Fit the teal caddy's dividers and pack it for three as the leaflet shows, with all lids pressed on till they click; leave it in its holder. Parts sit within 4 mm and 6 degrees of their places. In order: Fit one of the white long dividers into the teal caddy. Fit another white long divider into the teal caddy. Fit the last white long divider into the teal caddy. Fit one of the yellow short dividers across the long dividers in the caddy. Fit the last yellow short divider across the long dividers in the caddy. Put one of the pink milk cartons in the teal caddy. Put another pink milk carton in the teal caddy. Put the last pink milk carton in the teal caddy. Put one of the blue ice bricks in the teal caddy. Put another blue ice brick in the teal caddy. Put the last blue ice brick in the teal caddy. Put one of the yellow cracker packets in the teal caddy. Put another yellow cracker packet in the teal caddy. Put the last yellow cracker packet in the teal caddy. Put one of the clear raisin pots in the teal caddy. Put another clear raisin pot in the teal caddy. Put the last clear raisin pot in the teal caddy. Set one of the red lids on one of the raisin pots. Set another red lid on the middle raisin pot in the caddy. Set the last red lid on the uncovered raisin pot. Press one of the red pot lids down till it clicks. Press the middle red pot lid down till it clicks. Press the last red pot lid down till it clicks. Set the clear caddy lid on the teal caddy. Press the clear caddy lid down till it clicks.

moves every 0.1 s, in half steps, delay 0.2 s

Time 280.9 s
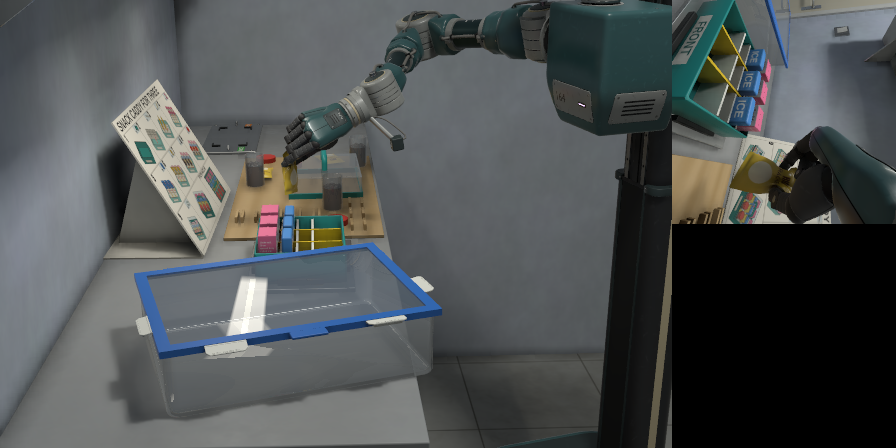C520 R478623687426563523459486410011t515528624i515565625m507544572r490541565l479539558e547576775

R532478439514466515500e485490486
R531480438513466512500e482486481
R529500441513468512500e483500482
R527526447512470511500e484512478
R518542466507482508500
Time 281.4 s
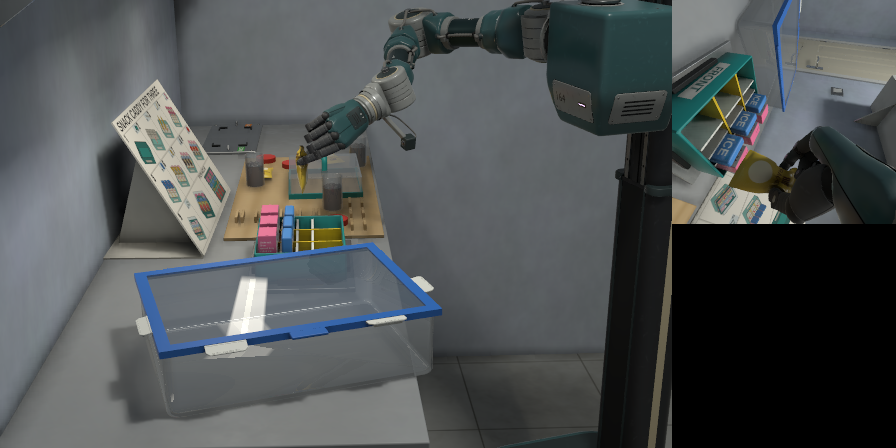C520 R485617670414551505491495401011t515528624i515565625m507544572r490541565l479539558e543575770

R509542484502492504500
R505532496
R503516500
hold
hold
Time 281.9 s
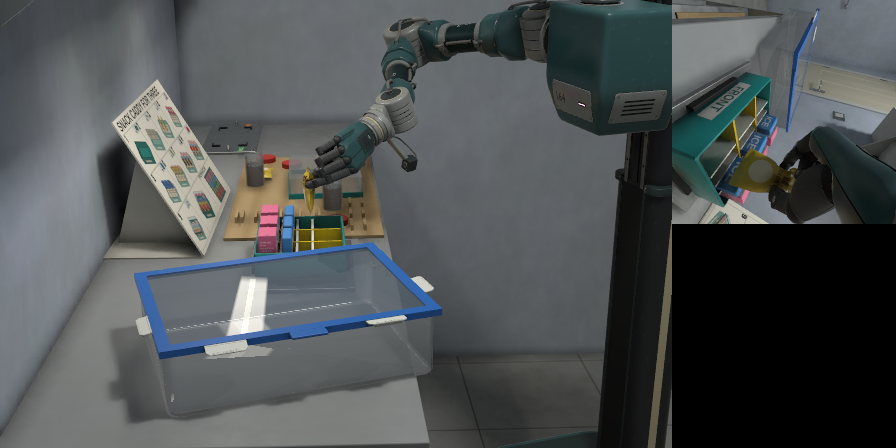C520 R488626664412547498502500400011t515528624i515565625m507544572r490541565l479539558e540579767

R501500498
hold
hold
hold
R503506500501502506500
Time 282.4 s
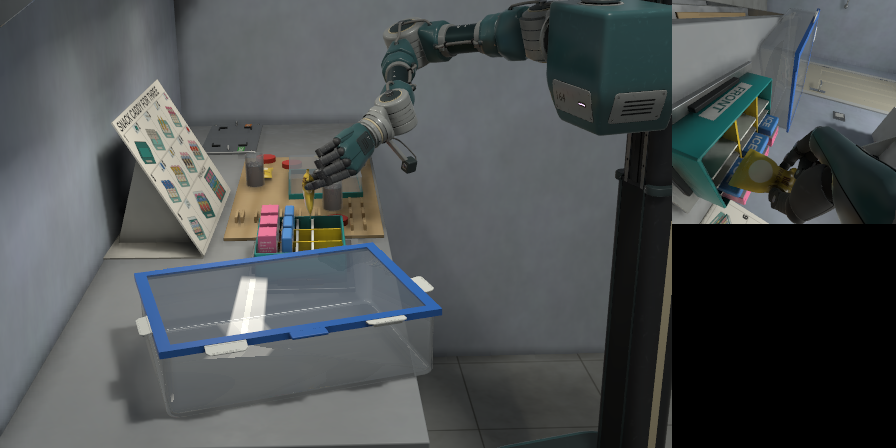C520 R488627664412547498502500400011t515528624i515565625m507544572r490541565l479539558e540580767

R500514500502502511500
R500516500502502514500
R499512502500502513500
hold
R503504500
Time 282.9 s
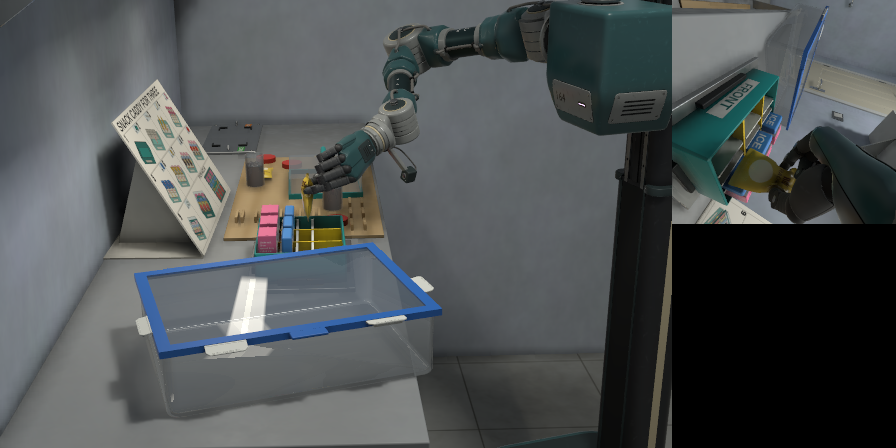C520 R487630664408540499501501400011t515528624i515565625m507544572r490541565l479539558e541584766

R502516497
R500530497
R500538497
R500542500
R501538498e501516496
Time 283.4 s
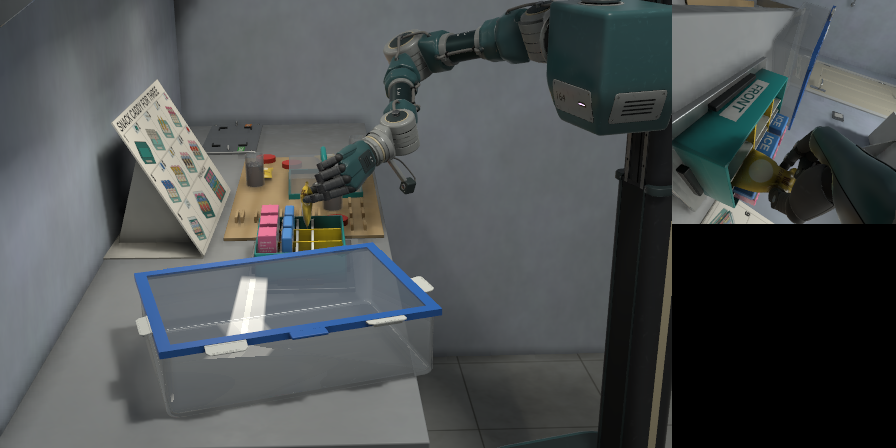C520 R487634664408539500501501400011t515528624i515565625m507544572r490541565l479539558e541587765

R501530498e499512494
R501516498e500506497
R503508500
R503502500
hold
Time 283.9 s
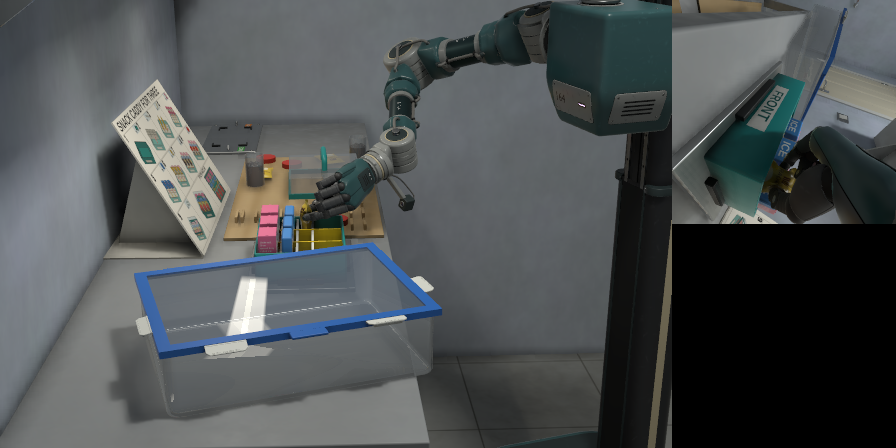C520 R486642664408539500501501400011t515528624i515565625m507544572r490541565l479539558e541591764

hold
hold
R498504499
R498510499
R501512498
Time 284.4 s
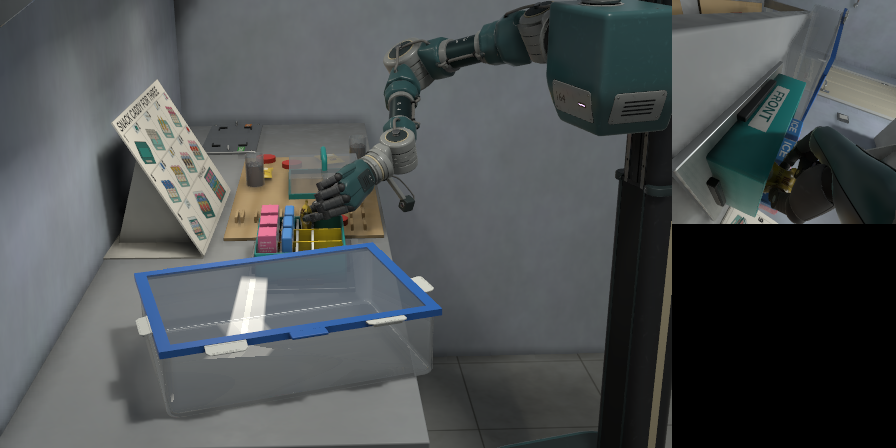C520 R486643664408539500501501400011t515528624i515565625m507544572r490541565l479539558e541591764

R503508500
hold
R503500500
R504498498
R506498499
hold
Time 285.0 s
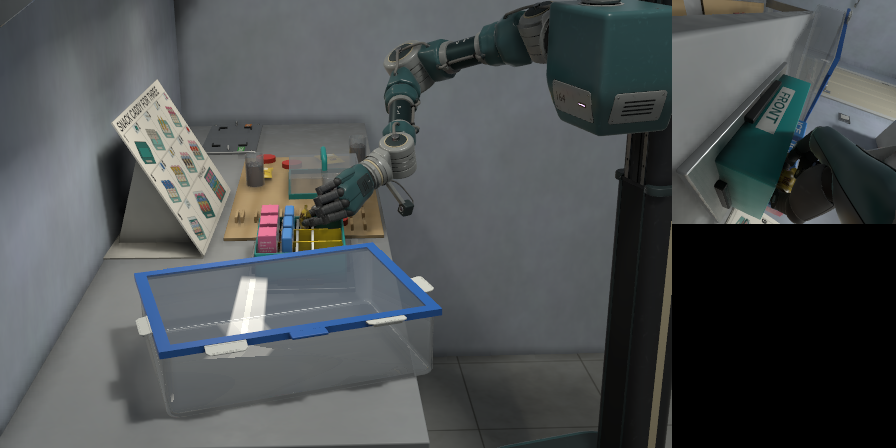C520 R486645664408539500501501400011t515529624i515565625m507544572r490541565l479539558e541593763

hold
hold
Rt500499500i500501500m499500501
Rt500494501i500506501l500500501
Rt500487500i500512500m500500502r500500501
Rt500486500i500513500
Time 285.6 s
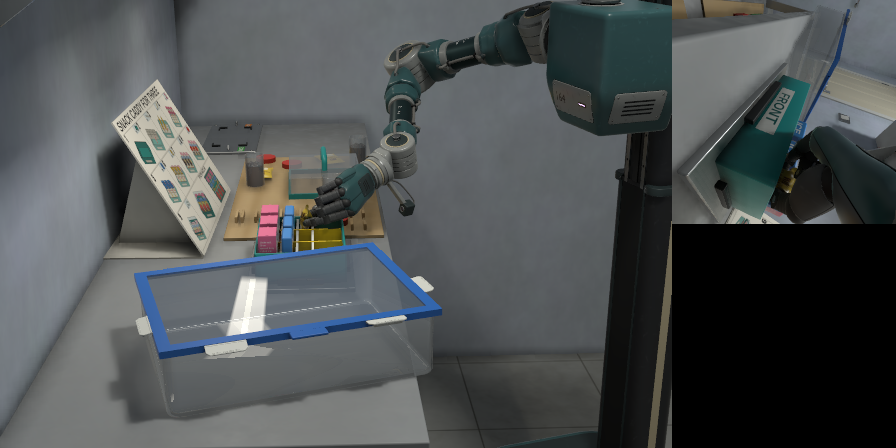C520 R486645664408539500501501400014t515527624i515567625m506544573r490541565l479539558e541593763

Rt500488500m500500501
Rt501490500
Rt502493500
hold
hold
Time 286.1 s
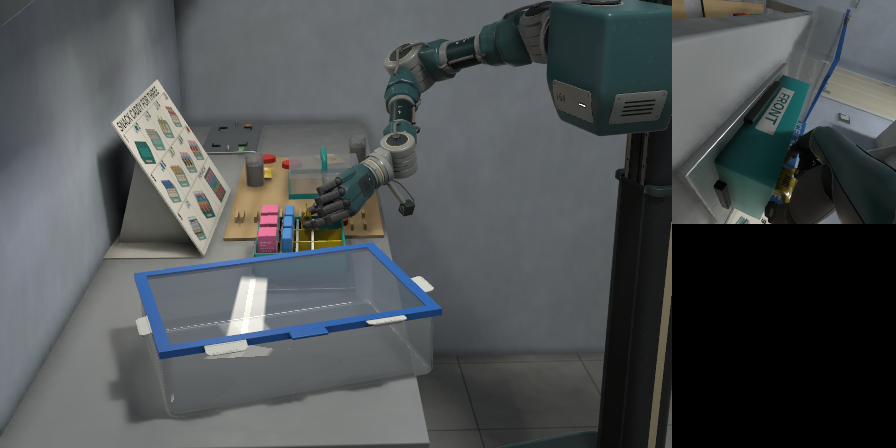C520 R486645664408539500501501400034t513513624i515580625m506544574r490541566l478539559e541592763

hold
Rt502500500
Rt502501500
Rt502502500
R508488499t502503500
R518470499
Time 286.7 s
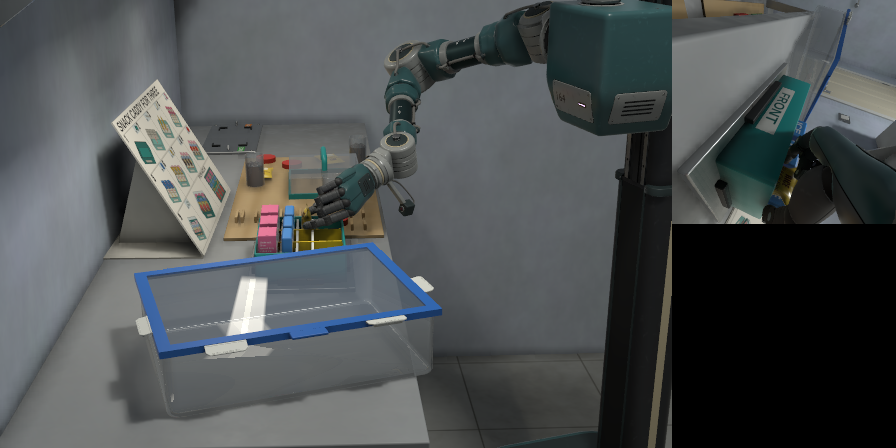C520 R486645664408539500501501400037t515510624i515580625m506544574r490541566l478539559e541592763

R521454498t501503500
R514452498t499502500
R506462499
hold
hold
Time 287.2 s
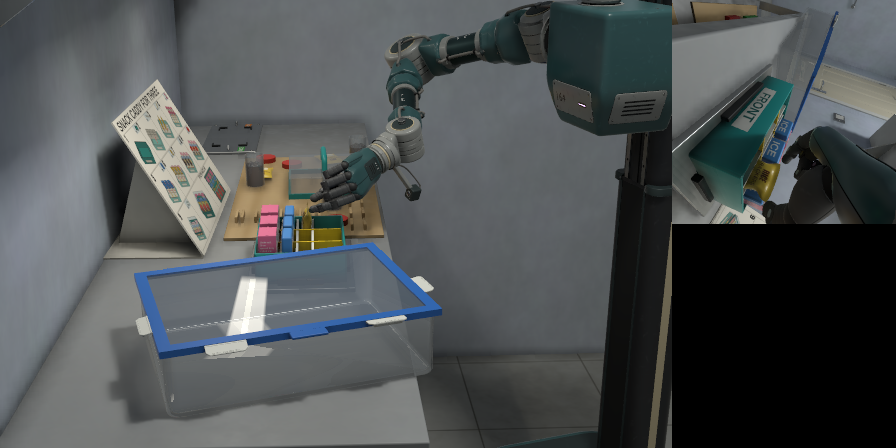C520 R489635664408539500501501400034t516513624i515580625m506544574r490541566l478539559e542588766

hold
hold
R502474497t500498500i500502500
R501446498
R501418498e496450512
R503406500
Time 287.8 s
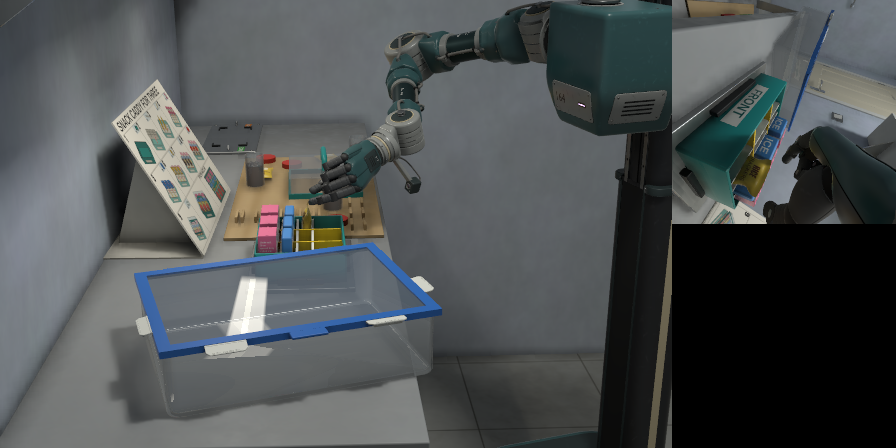C520 R489631664408539499501500400035t515513624i515581625m506544574r490541566l478539559e541587766

R503418500
R503444500
R501472498
R501490498
hold
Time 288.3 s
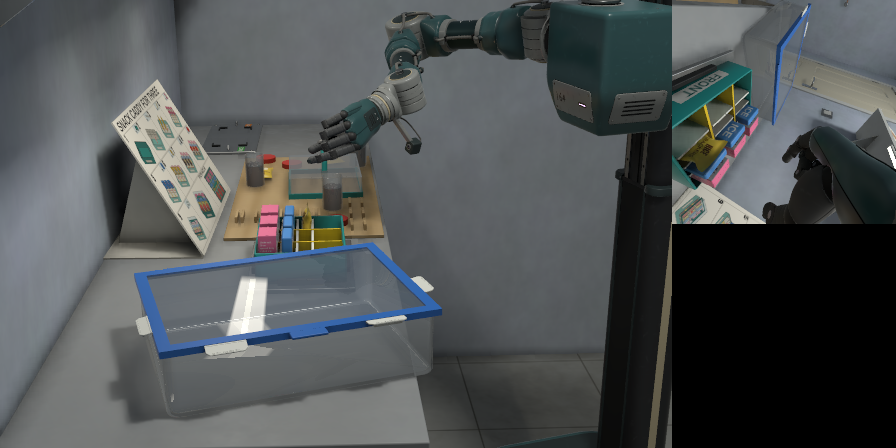C520 R489612664408539499501500400036t515512624i515582625m506544574r490541566l478539559e541576768

hold
B500499500
B499496502
B497490507
B494483512
B492475517
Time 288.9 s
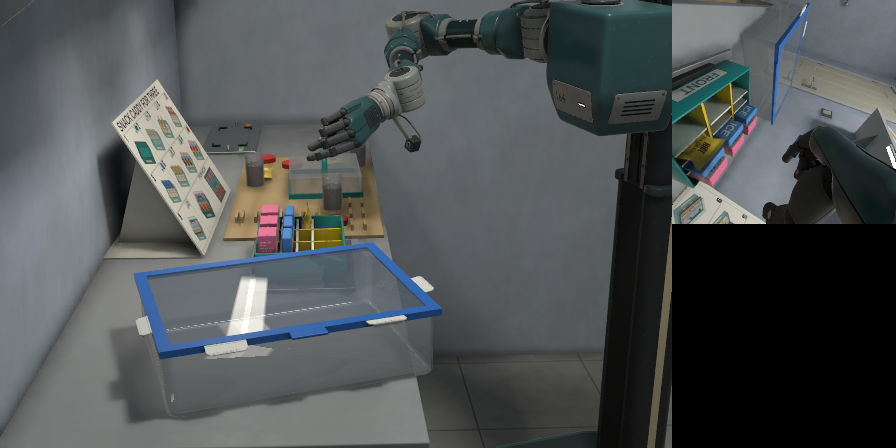C520 R489612665408539499501500400036t515512624i515582625m506544574r490541566l478539559e541576769

B491469521
B489463526
B488458529
B487454532
B486451534
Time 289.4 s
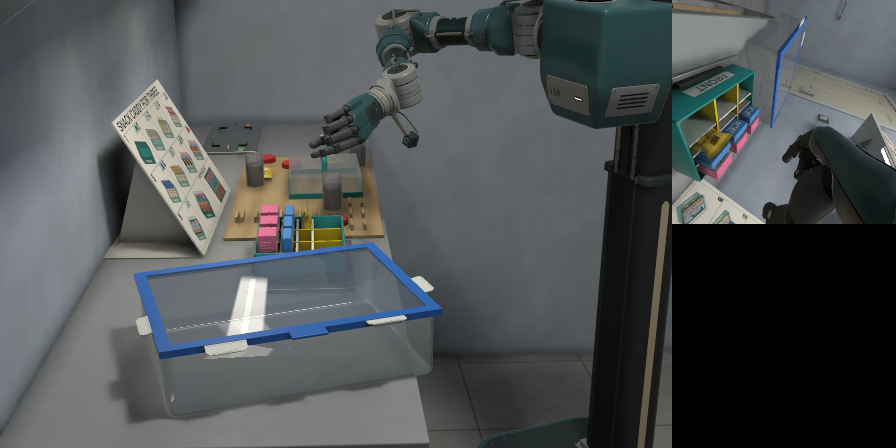C520 R490612671408539491510500400036t515512624i515582625m506544574r490541566l478539559e533576780

B485448535
B485447536
B485447536
B485448536
B486450535
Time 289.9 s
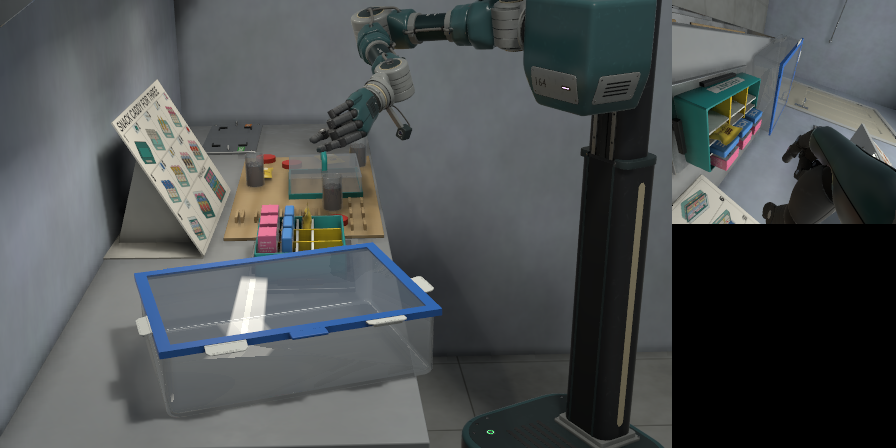C520 R491612682410539479523500403036t515512624i515582625m506544574r490541566l478539559e519576794

B487452533
B488456530
B488461527
B490467523
B492473519
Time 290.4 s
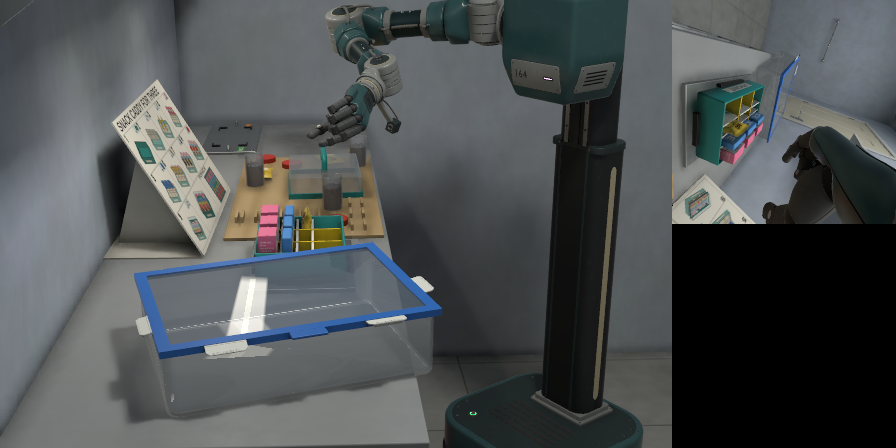C520 R490612690413539469534500406036t515512624i515582625m506544574r490541566l478539559e505576805

B494480514
B496487509
B498494504
hold
B499499501
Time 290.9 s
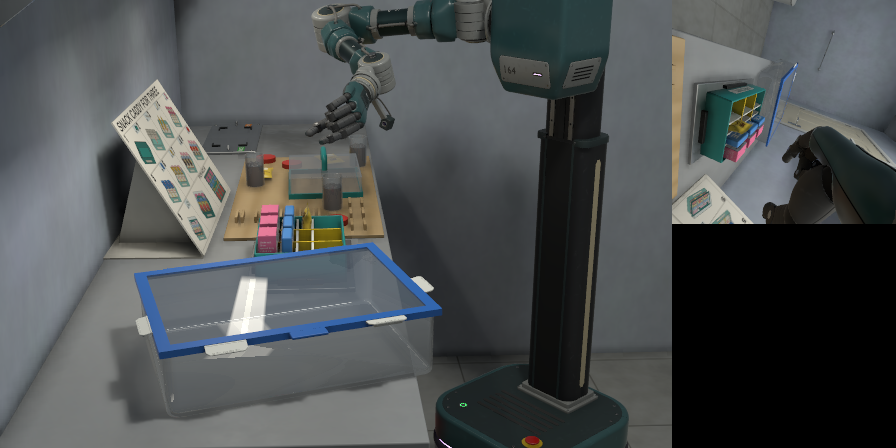C520 R490612694415539465538500408036t515512624i515582625m506544574r490541566l478539559e499576809

hold
B499497503
B499495503
B498494504
B498493504
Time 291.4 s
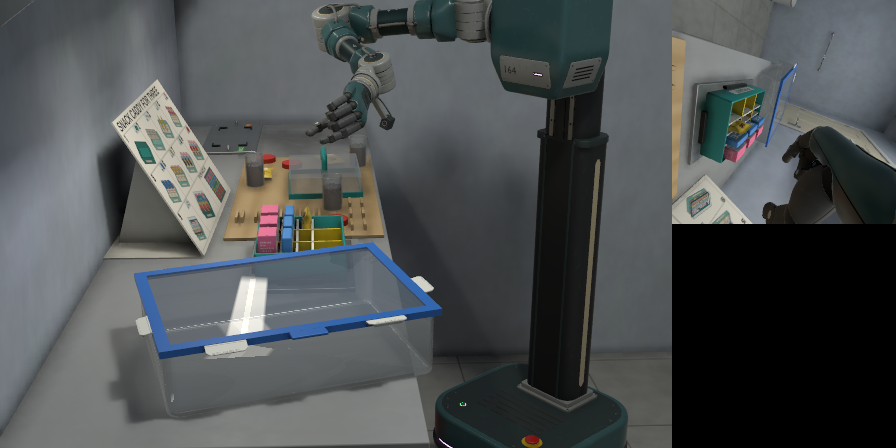C520 R490612694415539464539500408036t515512624i515582625m506544574r490541566l478539559e498576810

B498493505
B498492505
B497492506
B497491506
B497491507
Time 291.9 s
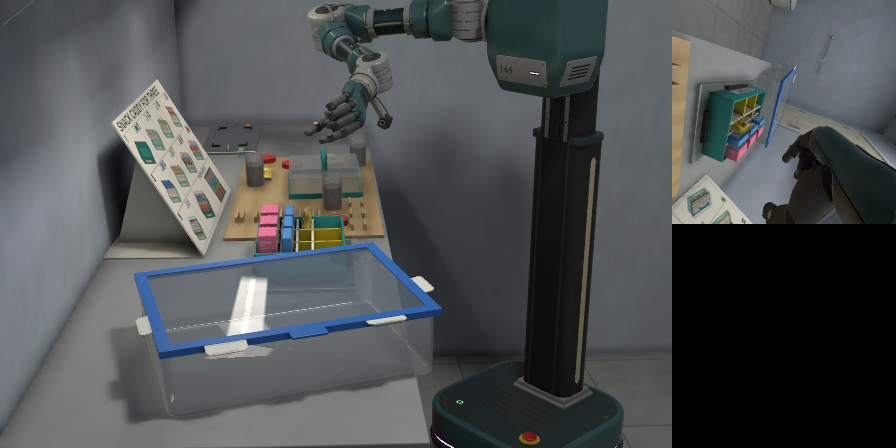C520 R490612695416539463540500408036t515512624i515582625m506544574r490541566l478539559e496576811

B497490507
B497490507
B497490507
B497490507
B496489507
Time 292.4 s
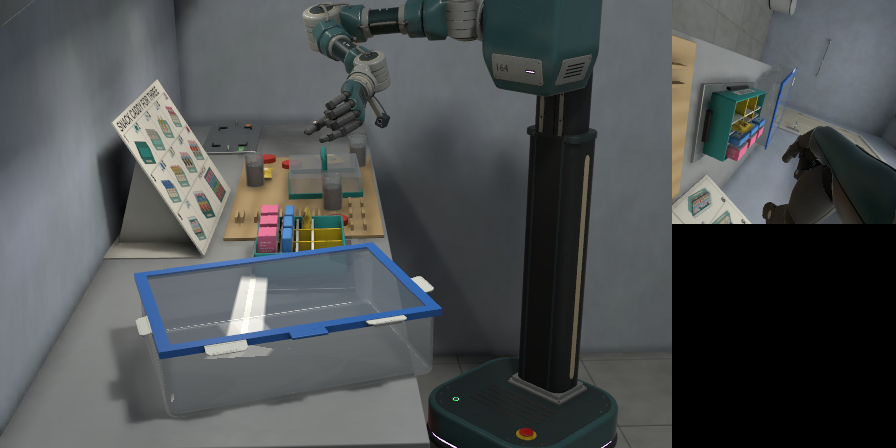C520 R489612697417539461543500410036t515512624i515582625m506544574r490541566l478539559e493576813

B496489507
B497490507
B497490507
B497490507
B497491507
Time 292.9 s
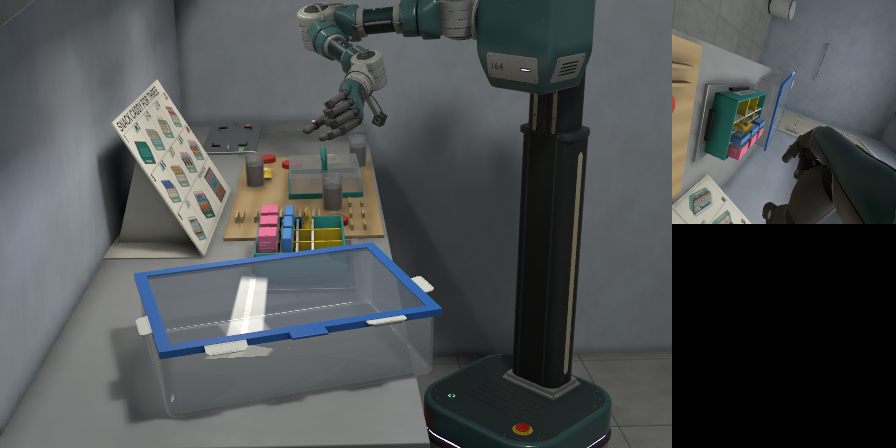C520 R489612699418539459545500411036t515512624i515582625m506544574r490541566l478539559e489576815

B498492506
B498492505
B498493505
B498494505
B498494504
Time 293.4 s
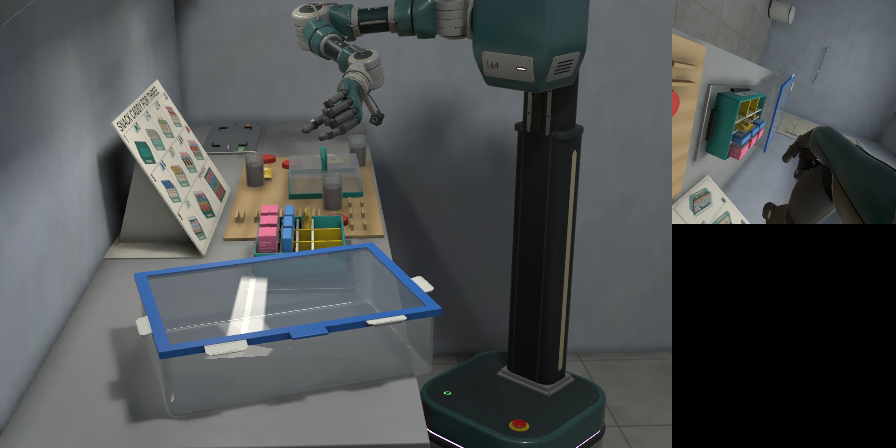C520 R489612701419539457547500412036t515512624i515582625m506544574r490541566l478539559e486576817

B498495503
B498496502
B499498502
hold
B500499501
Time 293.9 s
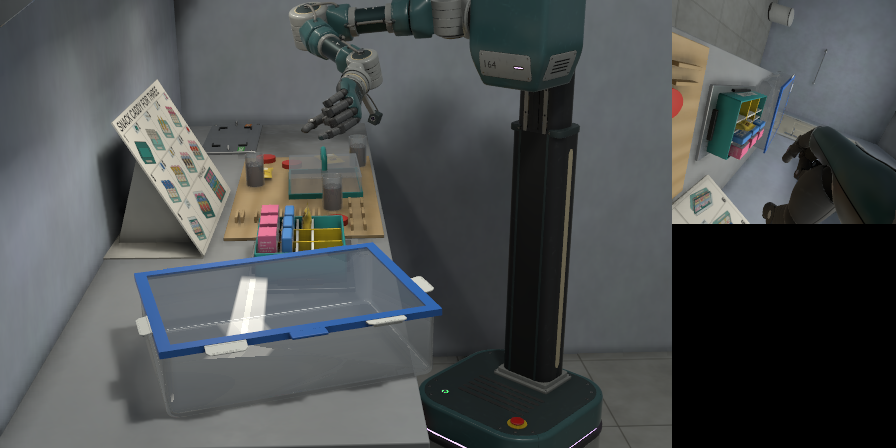C520 R488612702419539456548500412036t515512624i515582625m506544574r490541566l478539559e485576818

hold
B500498501
B499498501
B499497502
B499496503
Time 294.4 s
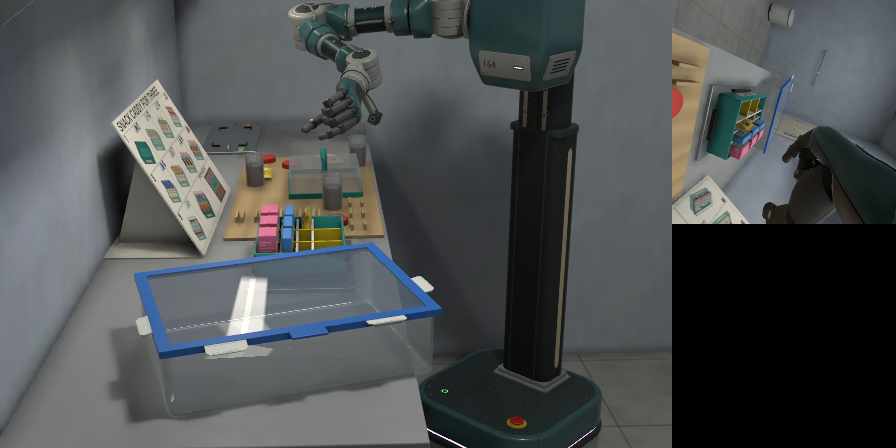C520 R488612702419539456548500412036t515512624i515582625m506544574r490541566l478539559e484576818

B499495503
B498495503
B498495503
B498496503
B499496503
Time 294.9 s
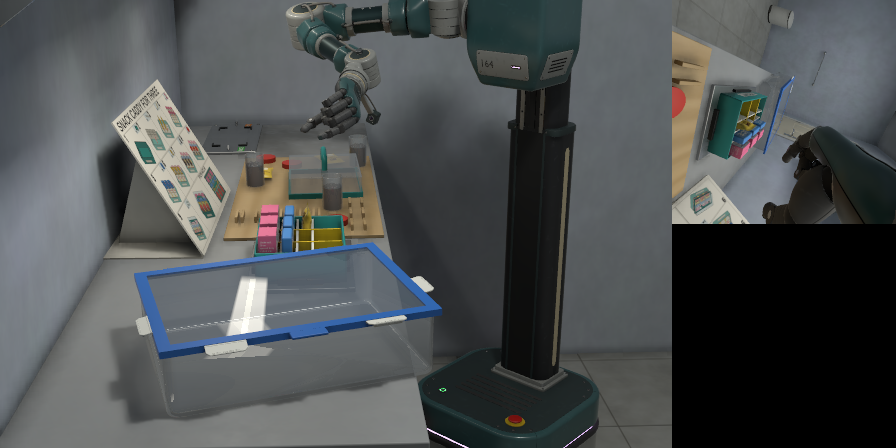C520 R488612703420539455549500413036t515512624i515582625m506544574r490541566l478539559e483576819

B499496503
B499497503
B499498502
hold
hold
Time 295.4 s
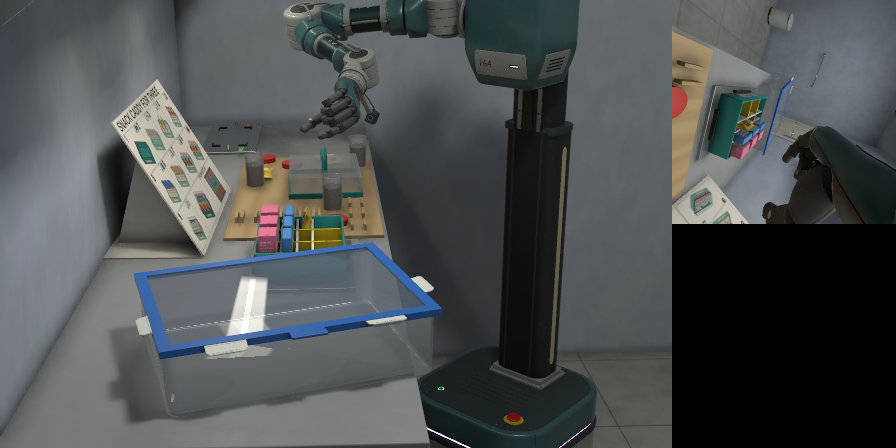C520 R488612703420539454550500414036t515512624i515582625m506544574r490541566l478539559e482576819

hold
R497482510504496498500
R490472527508492496500
R479486552515484494500
R473512567520476490500
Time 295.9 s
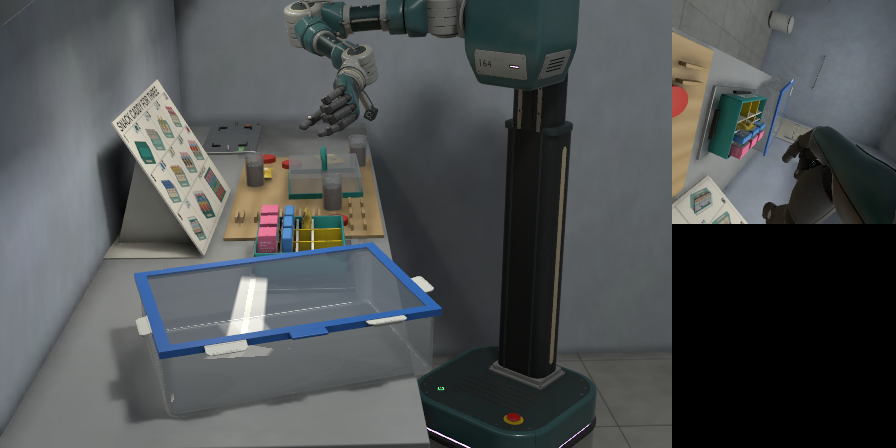C520 R487609706422541453553502415036t515512624i515582625m506544574r490541566l478539559e482572824

R471518566518478489500
R475516554514482491500
R478516546515484494500
R479516545515484494500
R481514543513484492500
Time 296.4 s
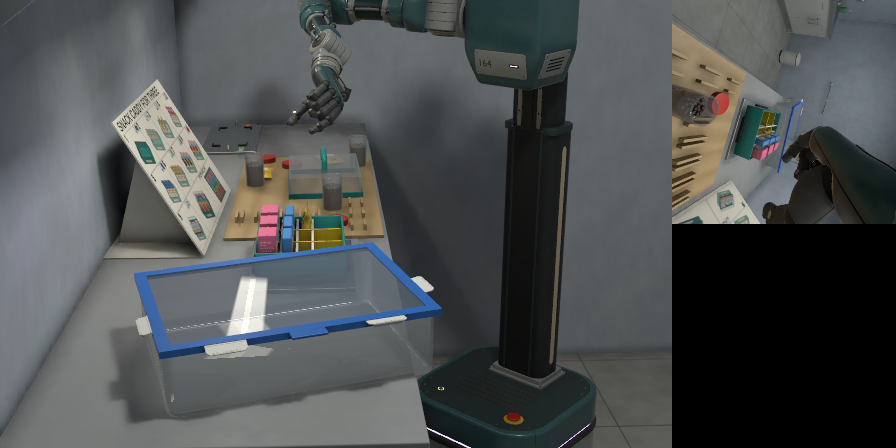C520 R480614721435555447568509427036t515512624i515582625m506544574r490541566l478539559e489565842

R482514541513486492500
R481516546516484492500
R477520558519480492500
R472522569521474488500
R468524573522472487500
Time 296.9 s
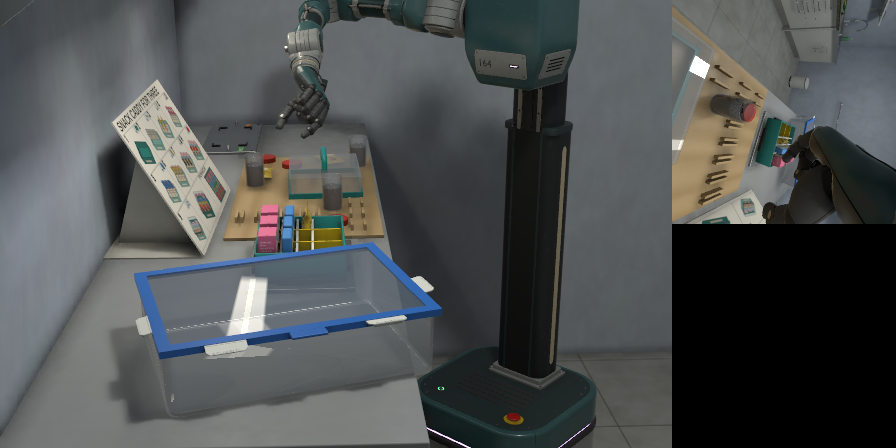C520 R474619734448566446578513439036t515512624i515582625m506544574r490541566l478539559e494565850

R467524575522472487500
R467526575522472487500
R467526575524472488500
R464526575524472488500
R464526575527472487500
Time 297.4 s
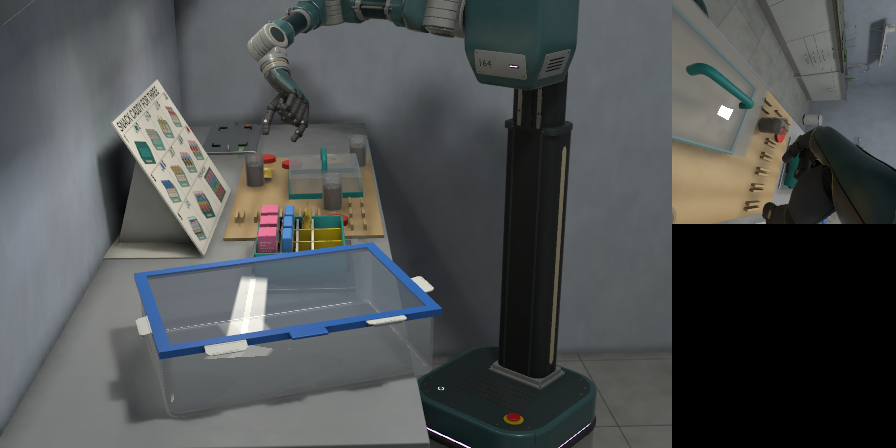C520 R466626754470581450592512464036t515512624i515582625m506544574r490541566l478539559e496566853

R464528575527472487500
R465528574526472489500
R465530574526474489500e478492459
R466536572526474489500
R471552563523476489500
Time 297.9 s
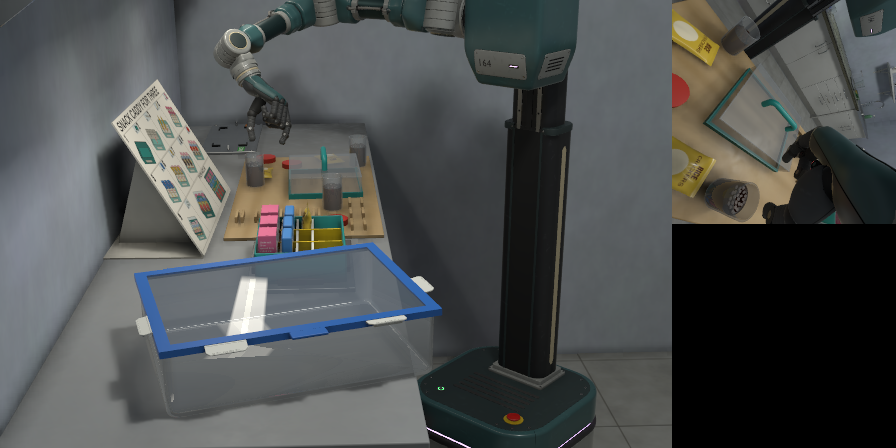C520 R458633773489591461599506488036t515512624i515582625m506544574r490541566l478539559e492566848

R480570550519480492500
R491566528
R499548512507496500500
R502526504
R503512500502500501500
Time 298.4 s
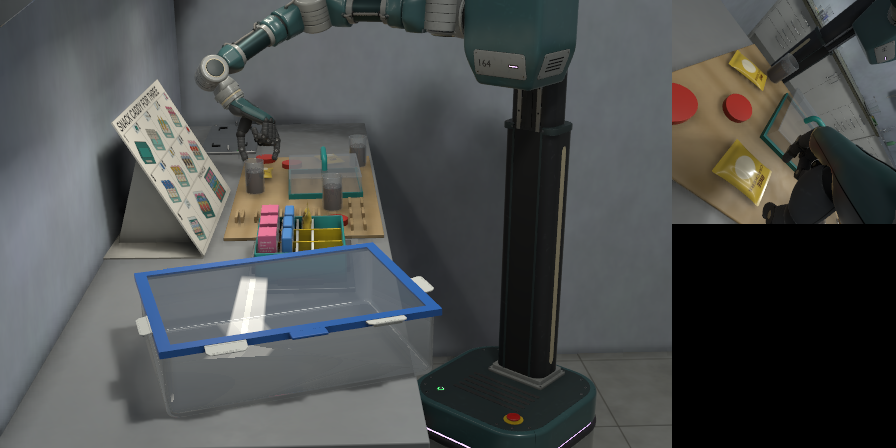C520 R452648785502596473600499504036t515512624i515582625m506544574r490541566l478539559e486567837

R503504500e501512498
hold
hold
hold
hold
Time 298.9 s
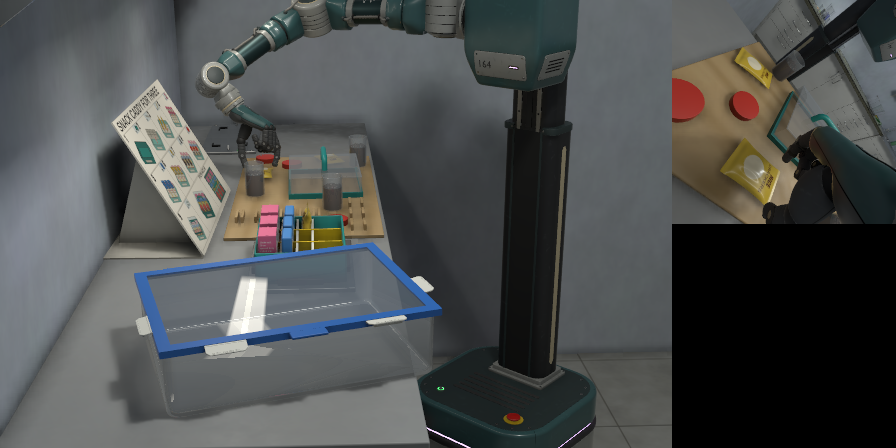C520 R452651786502597474600499504036t515512624i515582625m506544574r490541566l478539559e486569836

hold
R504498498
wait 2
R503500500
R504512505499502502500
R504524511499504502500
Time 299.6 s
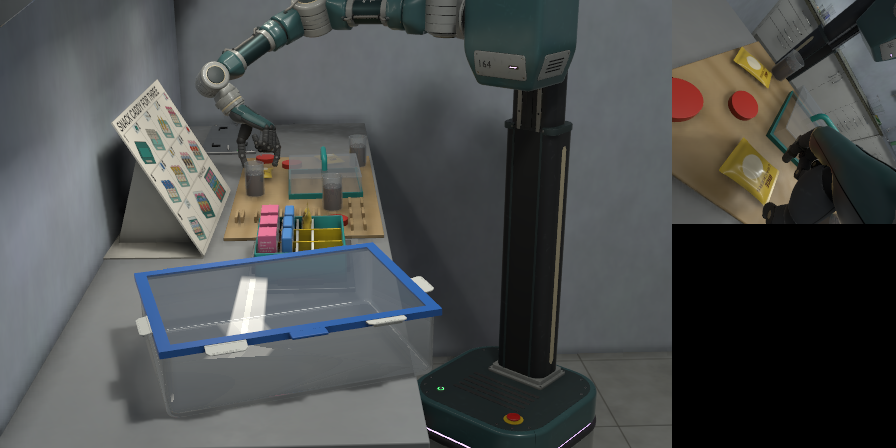C520 R452650785502597474600499504036t515512624i515582625m506544574r490541566l478539559e486569835

R504528511
R504526505
R503518500
R503512500
hold
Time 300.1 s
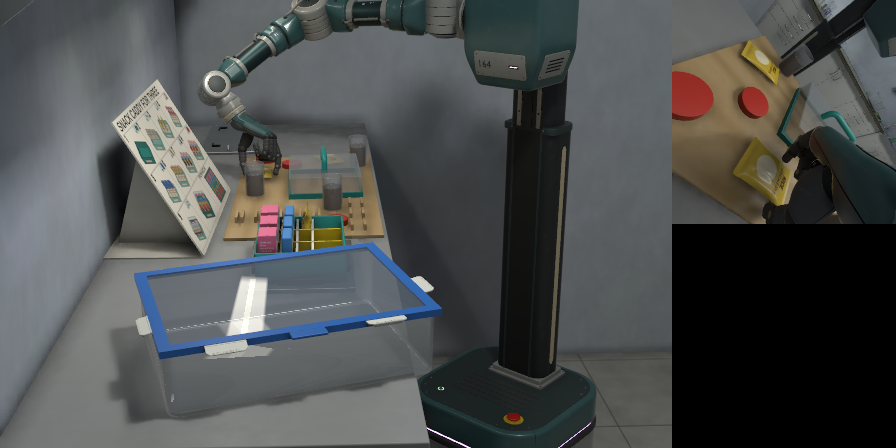C520 R452657787501596474600500502036t515512624i515582625m506544574r490541566l478539559e486571835

hold
Rt500504500i500497500
Rt500509500i500492500
Rt500502500i500498500
Rt501505500i501495500m500500498r500500499l500500499
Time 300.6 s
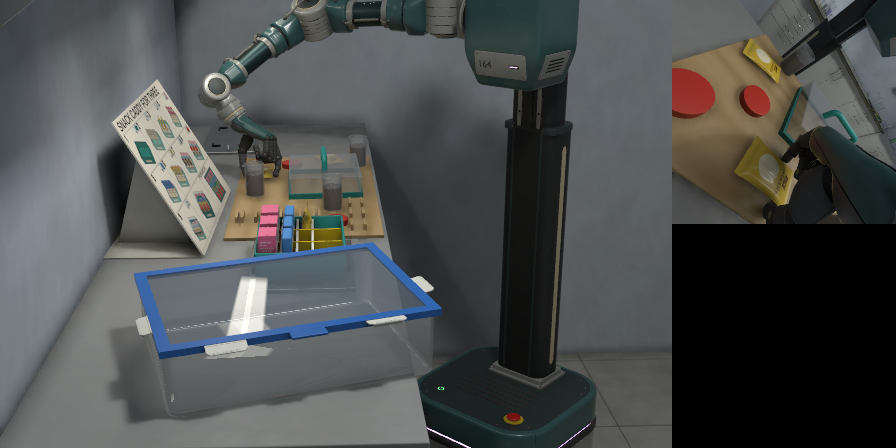C520 R452657787501596473600500502036t515512624i515582625m506544574r490541566l478539559e486572835

Rt501504500i501496500m500500497r500500497l501500498
Rm500500497l501500497
Rm500500497r499500497
Rt501504500i501495500m500500497r499500497l500501498
hold
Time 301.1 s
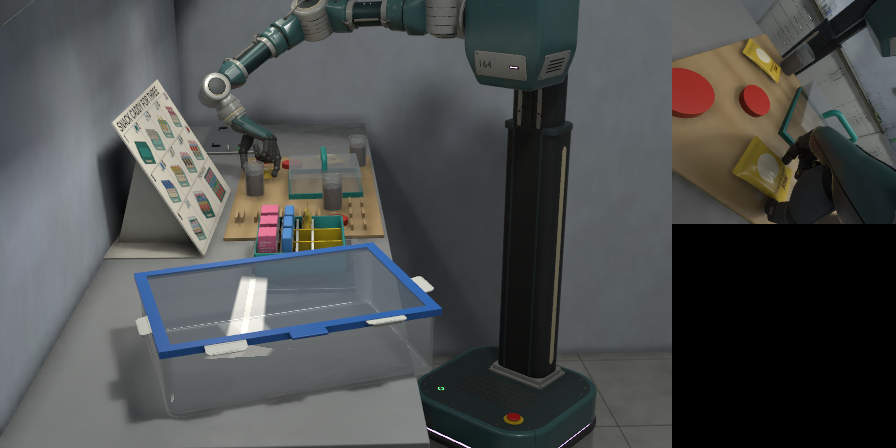C520 R452657787501596473600500502030t515517624i515578625m506544571r491541563l479539557e486572835

hold
Rt500504500i500495500m500500499
hold
hold
Rt501505499i501495499r500501500
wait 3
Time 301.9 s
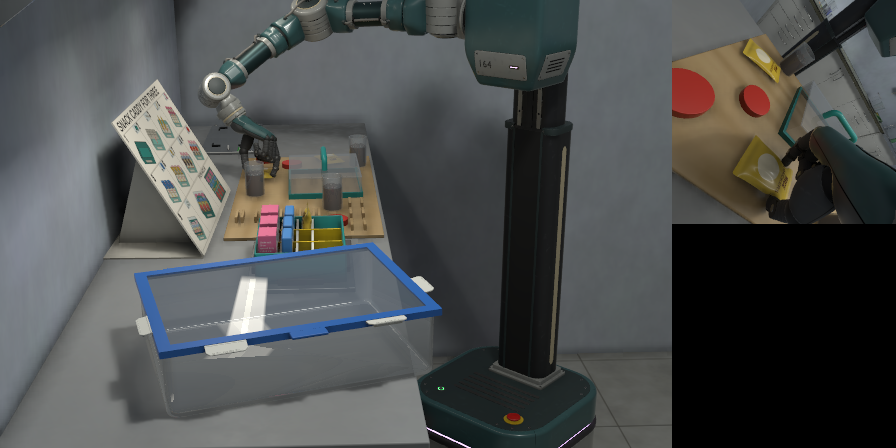C520 R452657787501596473600500502025t514519624i514575626m506544568r490541561l479540555e486572835

hold
hold
hold
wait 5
R503478510
R503452520
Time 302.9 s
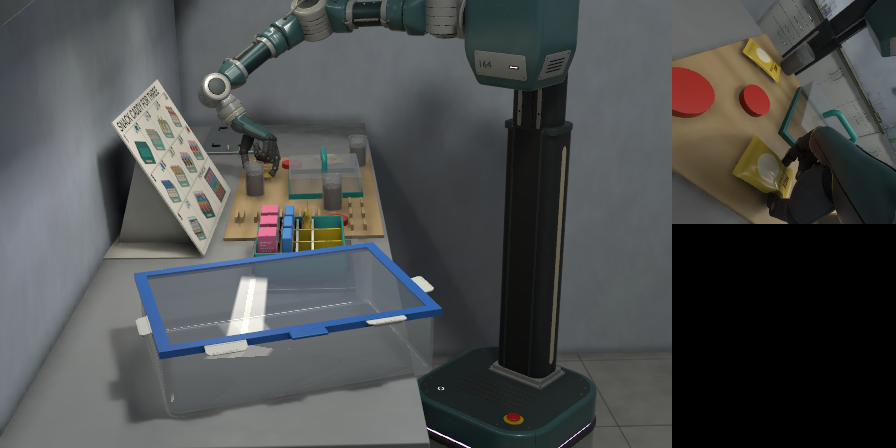C520 R452657787501596473600500502022t515522624i515573625m506544568r490541561l479540555e486572835

R505418521499502502500t500502500i500498500
R508400513498506503500i500498500e521476548
R516400482495514506500e524478545
R524416448491522508500t500502500i500498500e522486534
R531444418487528510500t500502500i500498500e515496524
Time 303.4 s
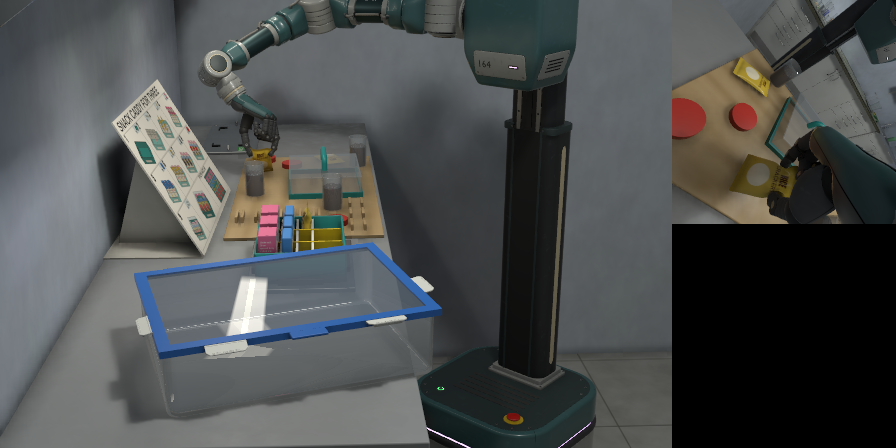C520 R453640790498596472600502499018t515524624i515571625m506544568r490541561l479540555e491567846

R531468401486530512500t500499501i500500501m500500506r500499505l500499504e509498512
R531480394485532514500t500501500i500498500m500500505r500499504e502498501
R533486392485532514500t500498500i500501500m500500502r500500502l500500502e498496496
R528490416487524510500t500499500m500500502r500500502l501500501
R515494459r500500501
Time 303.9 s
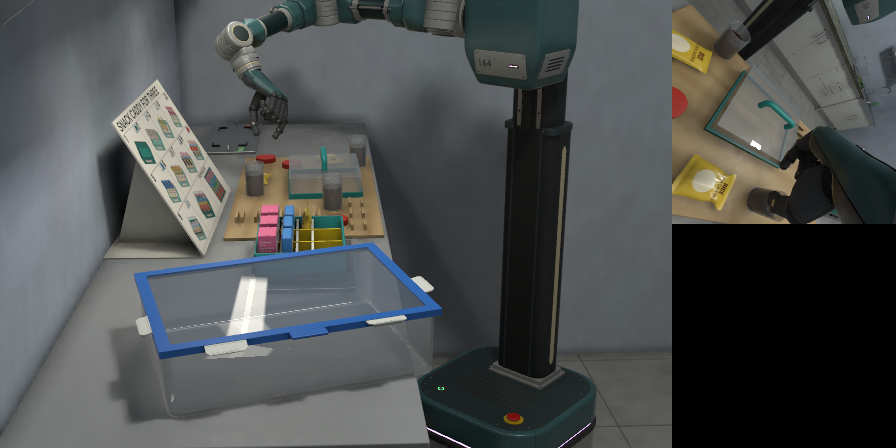C520 R458629769481592466596510475017t515525624i516570625m506543572r490540565l478539558e493566849

hold
hold
R498488506506496499500t500494500i499505500
R494484515512492494500t500489500i499511500
R484508528520488490500t500489500
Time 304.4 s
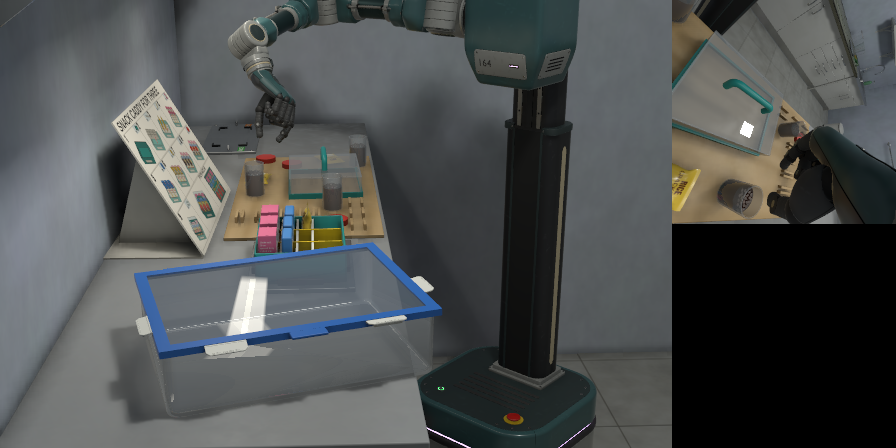C520 R461627758474589463593513465019t515524624i516570625m506543574r490540566l479539559e492565848

R475542537527484487500
R472560541531480485500
R473562543529480484500
R476560542529480484500
R477558541531482485500e473512425
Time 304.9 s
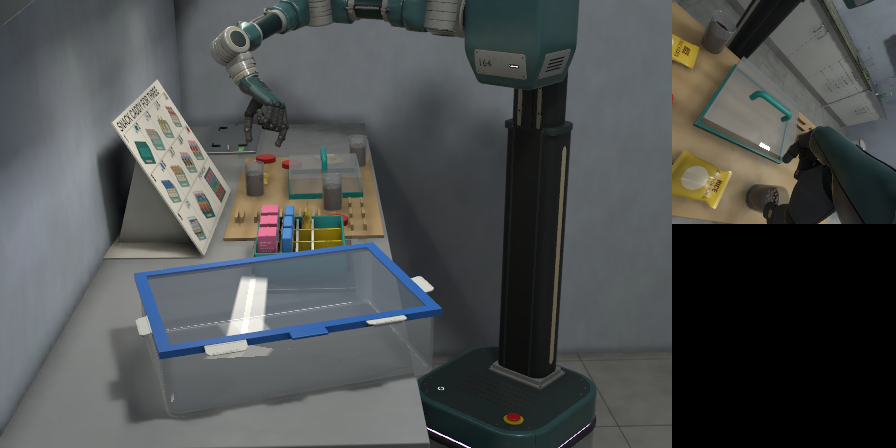C520 R456633766486597478597509479035t515512624i515581625m506543574r490540566l479539559e487565839

R483550530524486491500
R490540517514490495500
R497526510
R501514506503498500500
hold
